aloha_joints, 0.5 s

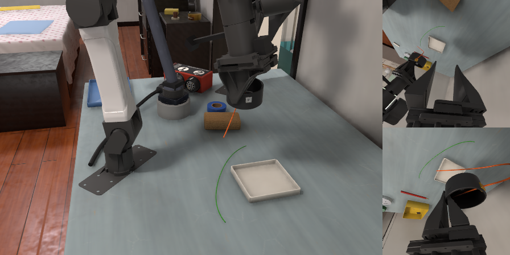R joints 25 -8 95 78 94 27, 285 -188 193, 27 5 -96, 5 100 6, 4. L joints 52 -4 80 74 89 18, 239 47 258, 30 -41 -86, 58 80 -18, 44. Camera 565 -780 489, -47 73 -49, 84 54 1
[0.899, -0.076, 1.388, 1.297, 1.551, 0.322, 0.58, 0.432, -0.142, 1.655, 1.357, 1.643, 0.478, 0.06]

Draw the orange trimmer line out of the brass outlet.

[0.965, 0.017, 1.254, 1.377, 1.574, 0.153, 0.58, 0.689, 0.081, 1.442, 1.359, 1.732, 0.802, 0.00]
